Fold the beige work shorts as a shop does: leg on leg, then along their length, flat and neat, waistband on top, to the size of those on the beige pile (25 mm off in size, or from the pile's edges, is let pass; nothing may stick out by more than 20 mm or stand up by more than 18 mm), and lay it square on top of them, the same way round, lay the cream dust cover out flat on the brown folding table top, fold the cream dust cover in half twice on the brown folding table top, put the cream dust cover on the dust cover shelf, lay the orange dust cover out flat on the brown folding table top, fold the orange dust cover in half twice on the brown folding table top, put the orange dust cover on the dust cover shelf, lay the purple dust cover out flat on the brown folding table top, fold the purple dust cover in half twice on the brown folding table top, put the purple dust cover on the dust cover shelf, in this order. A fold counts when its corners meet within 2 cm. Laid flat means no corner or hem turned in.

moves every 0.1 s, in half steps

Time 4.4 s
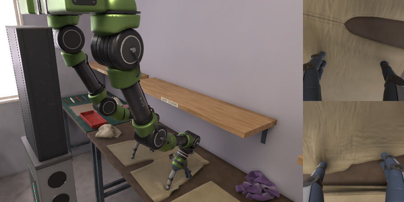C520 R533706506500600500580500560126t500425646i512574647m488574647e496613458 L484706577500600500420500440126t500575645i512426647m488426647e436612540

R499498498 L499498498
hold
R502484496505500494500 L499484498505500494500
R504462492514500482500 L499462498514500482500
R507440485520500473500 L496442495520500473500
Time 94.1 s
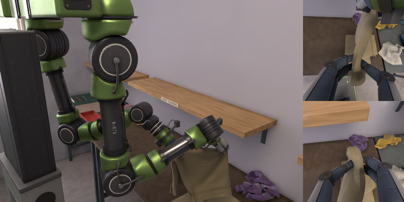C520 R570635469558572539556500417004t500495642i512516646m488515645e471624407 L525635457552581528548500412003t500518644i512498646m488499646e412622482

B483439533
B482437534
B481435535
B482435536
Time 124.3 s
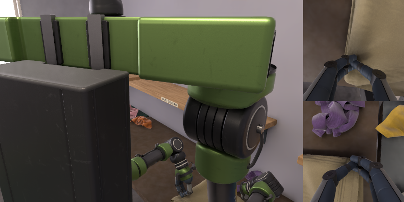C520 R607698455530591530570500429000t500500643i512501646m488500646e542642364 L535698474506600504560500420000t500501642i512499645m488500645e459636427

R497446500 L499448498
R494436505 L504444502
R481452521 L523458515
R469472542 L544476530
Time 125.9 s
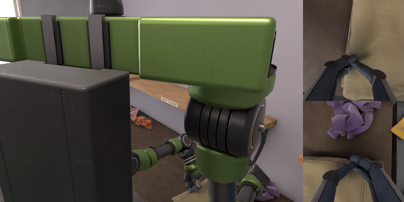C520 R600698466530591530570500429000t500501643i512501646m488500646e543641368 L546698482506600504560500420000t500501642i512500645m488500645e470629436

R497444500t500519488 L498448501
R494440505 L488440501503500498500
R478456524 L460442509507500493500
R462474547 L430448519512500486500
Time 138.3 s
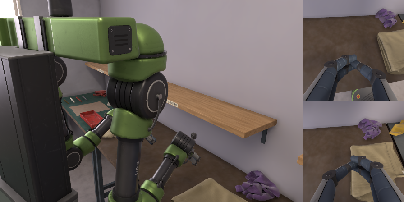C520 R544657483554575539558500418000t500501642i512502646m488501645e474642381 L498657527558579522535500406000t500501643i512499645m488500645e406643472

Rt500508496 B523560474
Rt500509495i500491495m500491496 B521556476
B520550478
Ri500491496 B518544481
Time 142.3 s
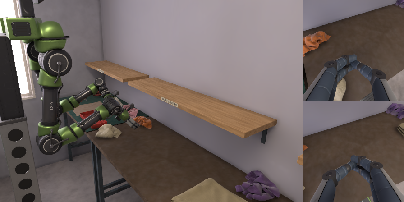C520 R475657571564575520529500404000t500500643i512502646m488501646e376642497 L445657628562579502504500400000t500501643i512499645m488500645e340643605

Rt500501499i500497498m500497498
Rt500503499i500495498m500496498
Rt500506497i500493497m500494497
Rt500508496i500491496m500492496
Rt500504498i500495497m500495498
Rm500496498
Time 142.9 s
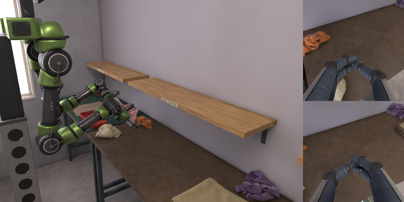C520 R475657571564575520529500404000t500501642i512501646m488501645e376642497 L445657628562579502504500400000t500501643i512499645m488500645e340643605

R484506519498494501500t500494502i500504501m500505501 L482504513500494500500t500494497i500504498m500503498
R465516550498486504500t500468507i500524505m500524505 L461510531500486500500t500525506i500474505m500473505
R448526578496480505500t500445505i500551503m500551504 L439514549500478503500t500553505i500448504m500448504
R438532592497476507500t500441502i500555500m500556501 L428516557500474503500t500559502i500443501m500443501
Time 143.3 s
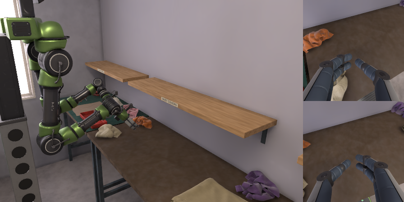C520 R471659577562576522534500406032t500474649i512523650m488522650e378642497 L441658632561579506509500400028t500523648i512478650m488478650e336644603

R433534595497474507500 L425518560500472503500
R432534597496472508500t500482496i500520496m500521496 L426520561500472503500t500519496i500480496m500480496
R433534598496472508500t500494498 L426520561500470503500
R434536597496472508500 L426520561500470503500m500496499
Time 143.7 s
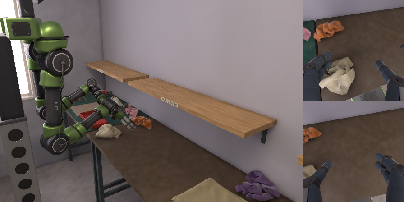C520 R461665593555578528547499412108t500436646i512561647m488562647e384643498 L429661642558580514524500403108t500563646i512439647m488439647e330644599

R436536599496474508500 L427520563500470503500
R433534598497474510500 L425520564501472502500
R431534599497472510500 L425520564501472502500
R433534598499472508500 L427520563501472502500
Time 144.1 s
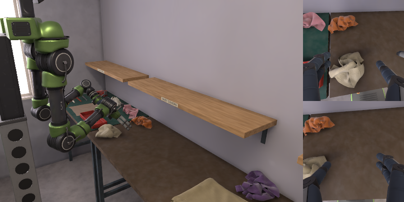C520 R451671609547581534559499419110t500436646i512562647m488563647e390644504 L418665653555580523539500408110t500564645i512437647m488437647e326644593

R446528576497478507500 L441516548500476503500
R467516546
hold
hold
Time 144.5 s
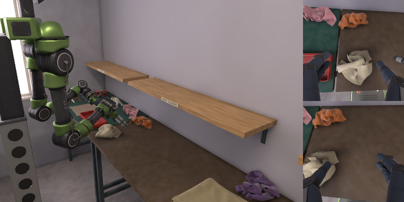C520 R444674618542583537566500425110t500436646i512563647m488563647e393644509 L411667659552581528548500412110t500564645i512437647m488437647e325643591

L497500500
hold
Rt500501500i500499500m500499500 Lt500498500i500501500m500501500
R495508514496506505500t500510500i500490500m500491500 L489496513502494499500t500489500i500509500m500510500
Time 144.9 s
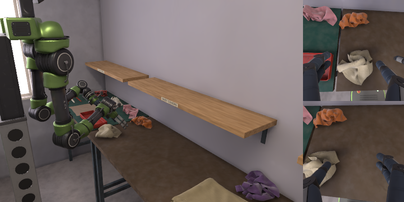C520 R444674619541583537566500425110t500436646i512562647m488563647e393644510 L411667659551581528548500412109t500564645i512438647m488437647e325643591

R488522531492514513500t500512500i500488500m500489500 L475490530504484495500t500487500i500511500m500512500
R481532548487520519500t500511500i500488500m500489500 L462486547505476494500t500488500i500511500m500512500
R478538558485524523500t500511500i500488500m500489500 L454484556507470493500t500488500i500511500m500512500
R476538562485526523500t500511500i500488500m500489500 L452484560507468493500t500487500i500511500m500512500
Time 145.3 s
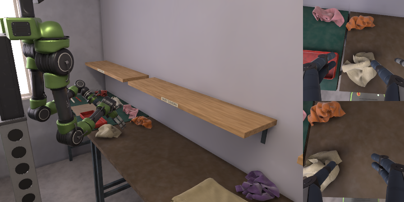C520 R442679625537588529560501420083t500450646i512548647m488550647e396643517 L406665665550579535557500418081t500549645i512450647m488451647e325643589

R476540562483528525500t500511500i500488500m500489500 L450482561507468493500t500495500i500511500m500511500
R475540560484528526500t500512500i500488500m500489500 L452482560507468493500t500495500i500504500m500505500
R475540560484526526500t500512500i500488500m500488500 L452482560507468493500t500497500i500505500m500503500
R478540555486524525500t500512500i500488500m500488500 L461486545505474494500t500494500m500503500
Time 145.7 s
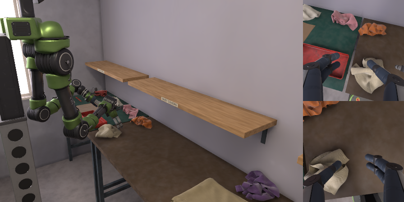C520 R438686634528595515547501412054t500464646i512534647m488537647e400641529 L399663675547576546570500429064t500541645i512459647m488461647e325643586

R482540547489524525500t500512500i500488500m500488500 Lt500499500i500501500m500501500
R488542538489522525500t500506500i500495500m500489500 Li500501500m500501500
R491544536492522526500t500506500i500495500m500494500 Lt500501500
R493544535492522526500t500503499m500498499 L499498498501498502500
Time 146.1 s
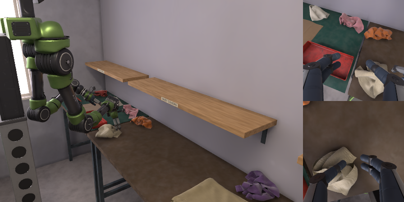C520 R435693641516599506535500406033t500475646i512524647m488524647e404637540 L396662679545574550575499434061t500539645i512461647m488462647e325643586

R493544535492522526500t500508497i500493498m500496498
R494534526494516522500t500501500i500499500m500498500
hold
R498508504499504506500
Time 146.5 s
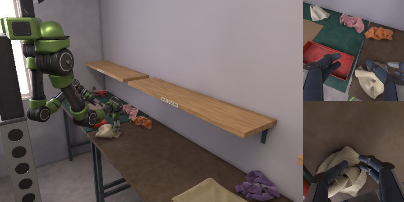C520 R434699646504600501526500403027t500478645i512521646m488522646e407634548 L396662679544575550575500434061t500539645i512461647m488462647e325643586

hold
hold
hold
L499498498
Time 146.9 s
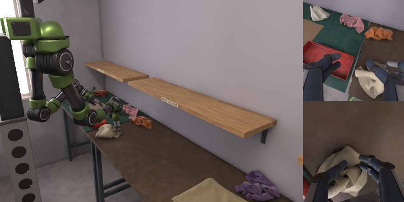C520 R434699646503600501525500403028t500477646i512522647m488522647e407633548 L395662679544575550575500434060t500539645i512461647m488462647e325643586

hold
hold
R500500497
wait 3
R498510497501492502500t500505500i500495500m500495500
R496522495500484503500t500506498i500495499m500495499
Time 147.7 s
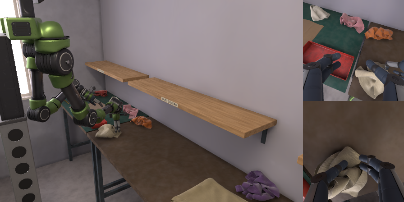C520 R434700646503600501526500403026t500478646i512521647m488521647e407633548 L395662679544575550575500434060t500539645i512461647m488462647e325643586

R496532495498478504500t500503500i500497500m500497500
R496534495498476504500t500506498i500495498m500495498
R496536495498476504500t500513495i500490496m500490496
R496534495501476504500t500502500i500498500m500498500
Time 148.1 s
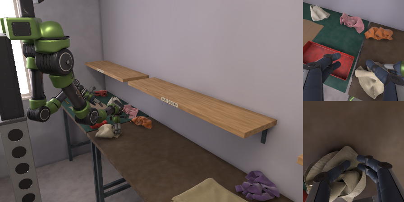C520 R434705646501600500538500407011t500487643i512514645m488514645e409632550 L395662679544575550575500434060t500539645i512461647m488462647e325643586

R496526495500482503500t500495502i500503502m500503502
hold
hold
hold
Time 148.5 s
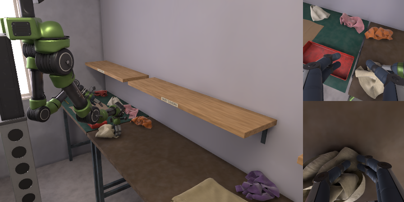C520 R434708646500600500545500411015t500484644i512516646m488515646e410631552 L395662679544575550575500434060t500539645i512461647m488462647e325643586

Rt500497501m500502500
Rt500496502
Rm500503501
Rt500495502i500502501
Rt500501501i500496500m500497500
Rt500503501i500495500m500495500
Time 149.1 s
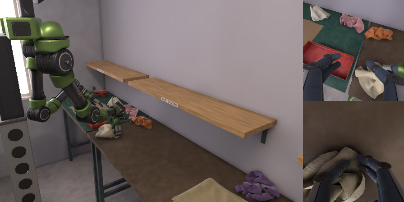C520 R434708646500600500545500411014t500485645i512515647m488516647e410631552 L395662679544575550575500434060t500539645i512461647m488462647e325643586

Rt500504501i500494500m500495500
Rt500505500i500495500m500495500
Rt500505500i500495500m500495500
Rt500506500i500494500m500495500
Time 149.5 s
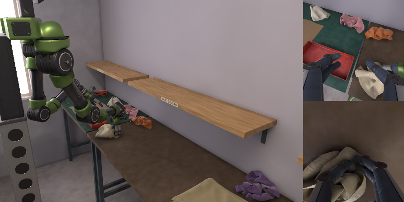C520 R433708646500600501545500411003t500490645i512509647m488510647e410631552 L395662679544575550575500434060t500539645i512461647m488462647e325643586

Rt500505500i500494500m500495500
Rt500505500i500494500m500494500
Rt500505500i500494500m500494500
Rt500505500m500494500
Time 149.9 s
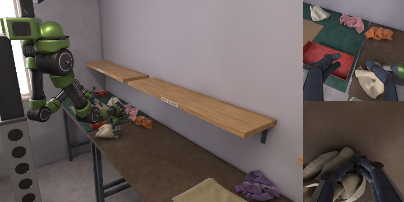C520 R434708646500600500545500411000t500494646i512504648m488505647e410631552 L395662679544575550575500434060t500539645i512461647m488462647e325643586

Rt500503499i500496499m500497499
R498504497t500507497i500493497m500494497
Rt500510495i500491496m500492496
Ri500491496
hold
Rt500509496
Rt500516492i500486494m500488494
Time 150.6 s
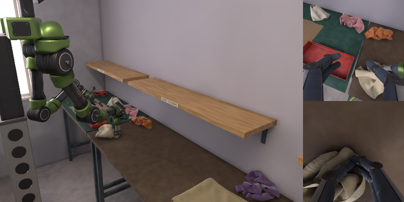C520 R434708646500600500545500411000t500496646i512503647m488503647e410631552 L395662679544575550575500434060t500539645i512461647m488462647e325643586

Rt500523486i500480489m500482490
Rt500523485i500479489m500481490
hold
R500488493502500499500
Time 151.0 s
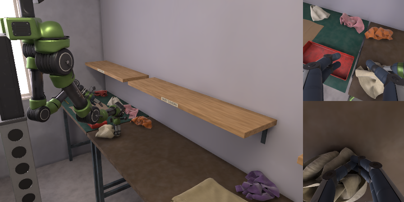C520 R434708646500600500545500411000t500499644i512501647m488501646e410631552 L395662679544575550575500434060t500539645i512461647m488462647e325643586

R502472489
R504454485502500496500
R504442482504500495500t500521487
R505440479503500493500
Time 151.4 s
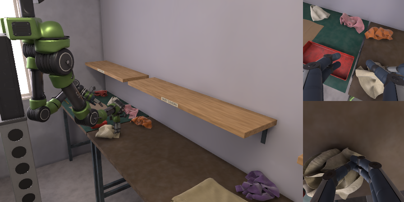C520 R434702644502600502545500411000t500499644i512500646m488501646e409633548 L395662679544575550575500434060t500539645i512461647m488462647e325643586

R506438481503500493500
R505452484
hold
R501486494
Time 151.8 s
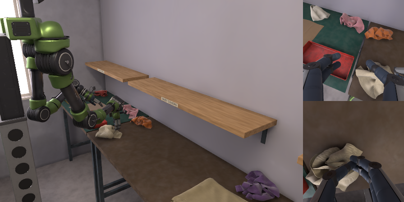C520 R435695642505600502545500411000t500499644i512500646m488501646e407635545 L395662679544575550575500434060t500539645i512461647m488462647e325643586

hold
Rt500496502i500504501m500503501
hold
Ri500503500
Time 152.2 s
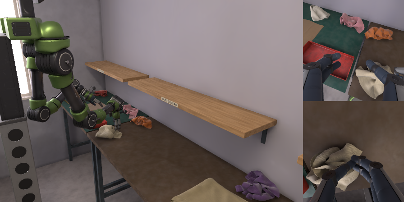C520 R435694642505600502545500411000t500496645i512504647m488504647e407635545 L395662679544575550575500434060t500539645i512461647m488462647e325643586

hold
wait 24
R496506501501494502500
R495514504501488504500t500495500i500504500m500504500
R493520507500482507500t500484501i500514501m500514500
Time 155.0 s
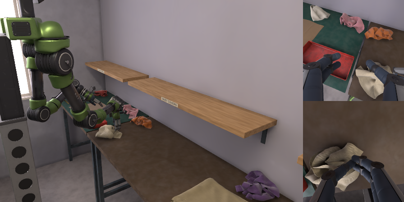C520 R435696642503600502548501412000t500494645i512505647m488505647e408635545 L395662679544575550575500434060t500539645i512461647m488462647e325643586

R494524509500480507500t500480500i500522500m500522500
R494524512500478507500t500478500i500519500m500519500
R494524509500480507500i500515499m500515499
R495516506501484504500m500508500
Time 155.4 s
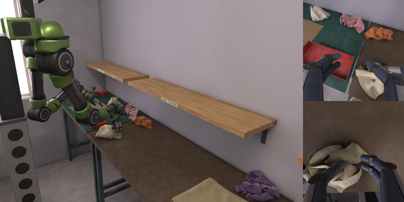C520 R434700644499600502558502418039t500471646i512527647m488527647e410632549 L395662679544575550575500434060t500539645i512461647m488462647e325643586

R497508502
Ri500502500m500502500
hold
hold
R499508498
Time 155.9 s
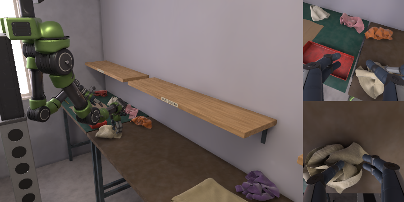C520 R433701644499600503560503420044t500469646i512530646m488530647e411631550 L395662679544575550575500434060t500539645i512461647m488462647e325643586

R499520498
R499528498
R499532498
R500532500
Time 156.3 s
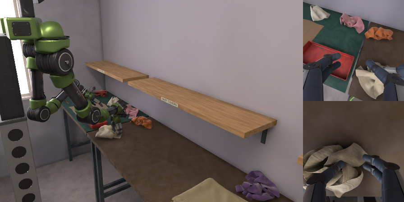C520 R433704645499600503560503420044t500469646i512530646m488530647e411631551 L395662679544575550575500434060t500539645i512461647m488462647e325643586

R499530498
R499522498
hold
hold
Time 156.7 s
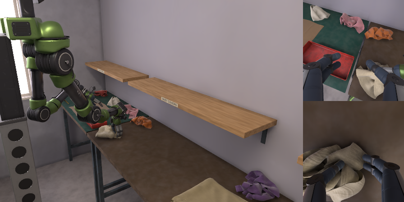C520 R433708645499600503560503420044t500470645i512530646m488530646e411630553 L395662679544575550575500434060t500539645i512461647m488462647e325643586

Rt500499500
hold
hold
Rt500505500i500495500m500495500
hold
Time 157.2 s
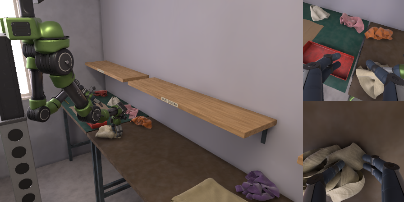C520 R433708645499600503560503420041t500471645i512528646m488529646e411630553 L395662679544575550575500434060t500539645i512461647m488462647e325643586

hold
Rt500505500i500495500m500496500
Rt500505500i500495500m500496500
Rt500505500m500496500
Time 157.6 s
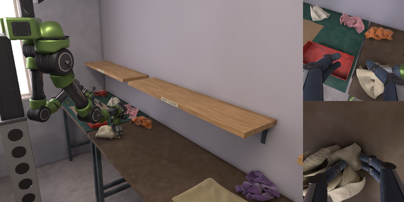C520 R433708645498600503560503420032t500475645i512523646m488525646e411630553 L395662679544575550575500434060t500539645i512461647m488462647e325643586

Rt500505500i500495500m500496500
Rt500505500i500495500m500496500
Rt500505500m500496500
Rt500501500i500495500m500496500
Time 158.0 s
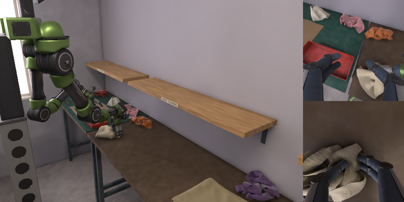C520 R433708645498600503560504420024t500478646i512518646m488520646e411630553 L395662679544575550575500434060t500539645i512461647m488462647e325643586

Rt500499500i500495500m500496500
Ri500495500m500496500
Ri500495500m500496500
Ri500495500m500496500
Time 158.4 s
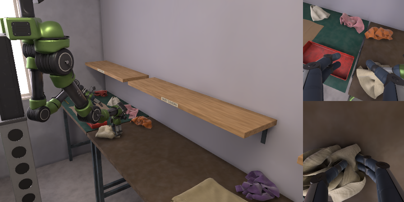C520 R433708645498600503560504420021t500477646i512512647m488516646e411630553 L395662679544575550575500434060t500539645i512461647m488462647e325643586

Ri500495500m500496500
Ri500495500m500496500
Ri500495500m500496500
Ri500495500m500495500
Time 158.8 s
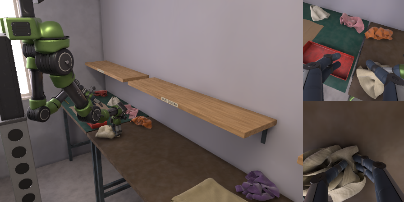C520 R433708645498600503560504420016t500477646i512507647m488511646e411630553 L395662679544575550575500434060t500539645i512461647m488462647e325643586

Ri500495500m500495500
Ri500494500m500495500
Rm500495500
R499498496m500495500
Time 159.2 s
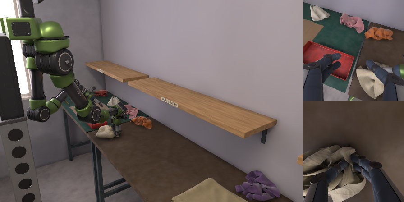C520 R433708645498600503560504420010t500477646i512502647m488506647e411630553 L395662679544575550575500434060t500539645i512461647m488462647e325643586

R499480496498500497500m500495500
R499462496499500496500m500497500
R499446496500500493500t500507498i500495498m500496498
R498440497501500492500t500516495i500489495m500491495
